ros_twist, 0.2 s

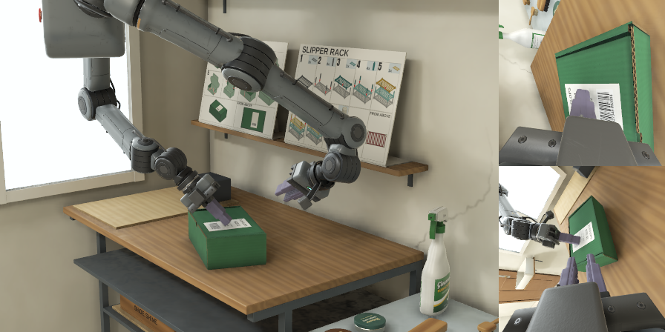R 463 -122 208, -43 78 -47, 79 6 -61, 18. L 342 21 104, 65 -27 -71, -65 27 -71, 0. Base. Camera -10 -1869 695, 21 95 -23, 98 -22 0

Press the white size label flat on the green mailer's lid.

right_twist: {linear: {x: 0.000, y: 0.000, z: 0.000}, angular: {x: 0.00, y: 0.00, z: 0.00}}
right_gripper: {position: 0.018}
left_twist: {linear: {x: -0.119, y: -0.006, z: -0.009}, angular: {x: 0.00, y: 0.00, z: 0.00}}
left_gripper: {position: 0.000}
cmd_vel: {linear: {x: 0.000, y: 0.000}, angular: {z: 0.00}}
